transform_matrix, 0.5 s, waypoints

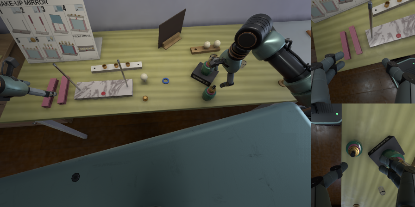R 381 -375 142, 7 -5 -100, 100 2 7, 67, tips 0 -42 143, 12 42 144, -12 42 144. L 463 339 203, 43 -3 -90, -46 -87 -19, 82, tips 0 50 145, 12 -49 146, -12 -49 146. Base. Camera 110 -16 631, 40 -11 -91, -26 -97 0
right matrix: -0.018 0.997 0.069 0.381 0.999 0.021 -0.048 -0.375 -0.049 0.068 -0.996 0.142; gripper: 0.067; thumb: 0.000 -0.042 0.143; index: 0.012 0.042 0.144; middle: -0.012 0.042 0.144
left matrix: 0.779 -0.458 0.428 0.463 -0.496 -0.868 -0.027 0.339 0.384 -0.191 -0.903 0.203; gripper: 0.082; thumb: 0.000 0.050 0.145; index: 0.012 -0.049 0.146; middle: -0.012 -0.049 0.146
base: 0.000 0.000 0.000

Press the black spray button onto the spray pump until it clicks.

right matrix: 0.340 0.939 0.047 0.385 0.940 -0.339 -0.033 -0.381 -0.015 0.056 -0.998 0.139; gripper: 0.068; thumb: 0.000 -0.043 0.143
left matrix: 0.779 -0.456 0.430 0.464 -0.494 -0.869 -0.024 0.339 0.385 -0.194 -0.903 0.203
base: 0.000 -0.001 0.000
